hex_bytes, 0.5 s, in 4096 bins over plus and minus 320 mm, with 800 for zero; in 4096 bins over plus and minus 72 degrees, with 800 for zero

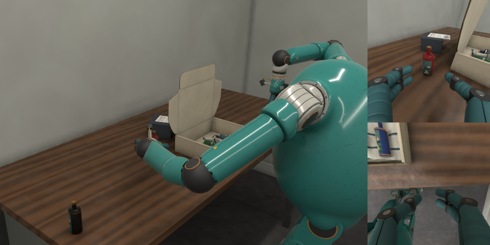R 416 549 1523, 0 100 0, 60 0 80, 26, tips 0 -22 145, 12 21 146, -12 21 146. L -100 629 1306, 1 38 92, 100 0 -1, 63, tips 0 41 145, 12 -40 146, -12 -40 146. Base. Camera 704, 1 38 93, 100 -3 0

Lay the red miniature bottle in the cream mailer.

800800800800800800C958008008008008008008008008007FB80083B8008008007EA800800800800800800800800800800800800
